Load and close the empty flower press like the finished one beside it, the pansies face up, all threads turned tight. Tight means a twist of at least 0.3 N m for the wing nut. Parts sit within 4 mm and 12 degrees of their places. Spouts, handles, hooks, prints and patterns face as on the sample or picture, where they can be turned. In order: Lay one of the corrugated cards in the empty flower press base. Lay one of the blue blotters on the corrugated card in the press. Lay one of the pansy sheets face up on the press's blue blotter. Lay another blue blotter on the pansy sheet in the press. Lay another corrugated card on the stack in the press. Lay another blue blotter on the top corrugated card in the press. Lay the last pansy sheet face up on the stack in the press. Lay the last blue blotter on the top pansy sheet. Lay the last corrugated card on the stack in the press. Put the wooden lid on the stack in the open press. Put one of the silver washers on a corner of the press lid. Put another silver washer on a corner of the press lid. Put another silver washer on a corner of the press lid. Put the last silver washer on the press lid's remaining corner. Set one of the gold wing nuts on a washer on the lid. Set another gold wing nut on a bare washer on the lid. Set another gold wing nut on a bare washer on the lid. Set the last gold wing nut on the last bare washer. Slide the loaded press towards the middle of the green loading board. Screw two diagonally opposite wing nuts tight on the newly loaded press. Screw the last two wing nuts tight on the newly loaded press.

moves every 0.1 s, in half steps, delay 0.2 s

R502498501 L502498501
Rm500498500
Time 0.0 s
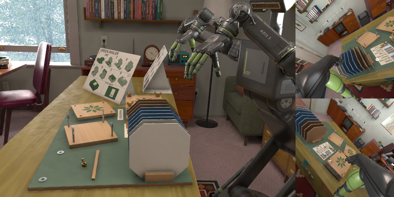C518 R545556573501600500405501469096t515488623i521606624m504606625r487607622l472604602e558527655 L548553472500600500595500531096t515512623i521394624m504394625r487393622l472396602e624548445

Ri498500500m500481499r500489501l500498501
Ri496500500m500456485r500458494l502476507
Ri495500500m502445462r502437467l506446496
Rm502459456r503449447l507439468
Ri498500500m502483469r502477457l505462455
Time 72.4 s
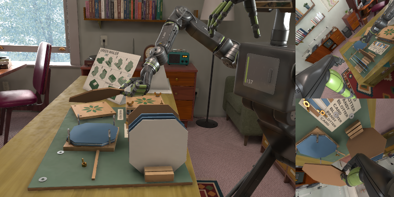C518 R478576495413511451536581455000t515539623i517553625m507545563r490542556l478542551e540509586 L558516435500600500599500486096t515512623i521394624m504394625r487393622l472396602e626524409

R490512520535482515500e496506495
R490512520537482516500t505521491r500501500e491518504
R490510520537482516500e486528511
R489510521537482516500e485530512
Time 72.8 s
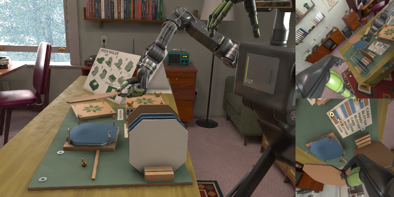C518 R475579500420516443530594484000t515539623i517553625m507545563r490542556l478542551e539511586 L558516435500600500599500486096t515512623i521394624m504394625r487393622l472396602e626524409

R487512520535482515500e484530510
R487512520535482515500e486530506
R488512519537482516500e487530504
R488518519533484515500e486532502
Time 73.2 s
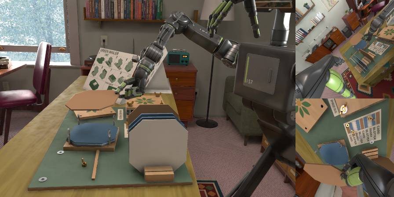C518 R472583504426523437519597513000t515539623i517553625m507545563r490543556l478542551e536517589 L558515435500600500599500486096t515512623i521394624m504394625r487393622l472396602e626524409

R491530513526488511500e485534499
R495538509517492506500e486534497
R500524504507496504500
hold
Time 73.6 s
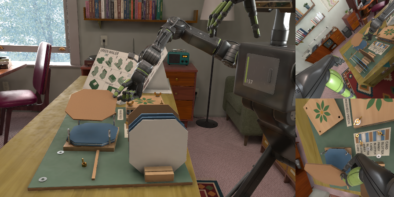C518 R470587506430530435508593535000t515539623i517553625m507545563r490543556l478542551e534522589 L558516435500600500599500486096t515512623i521394624m504394625r487393622l472396602e626524409

hold
hold
hold
R500524500498504495500e489528499
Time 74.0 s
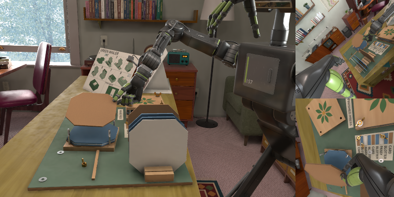C518 R470591507431531435506592538000t515539623i517553625m507545563r490543556l478542551e533525589 L558516435500600500599500486096t515512623i521394624m504394625r487393622l472396602e626524409

R501548498498506490500e484546496
R500558500497504492500e485550495
R501552498498500495500e487548498
R502542501496500494500
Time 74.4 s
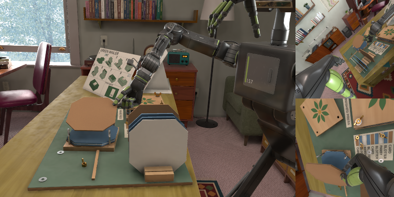C518 R470596507430533437510592537000t516539623i517553625m507545562r490543556l478542551e531530589 L558515435500600500599500486096t515512623i521394624m504394625r487393622l472396602e626524409

R501532503494502490500
R501528503491502487500
R500526504490502484500
R500526504489500481500
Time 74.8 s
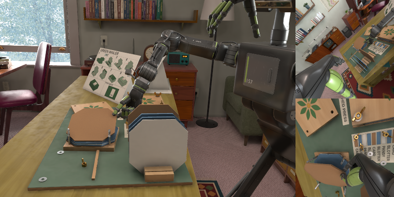C518 R470606507432536436516592534000t516539623i517553625m507545562r490543556l478542551e529537589 L558516435500600500599500486096t515512623i521394624m504394625r487393622l472396602e626524409

R500522504491500482500t504516494i503484493
R501510503494502490500t501505499i501494498
R503498499t499498500i498500500
R506494501500500500500t498496500i495502499
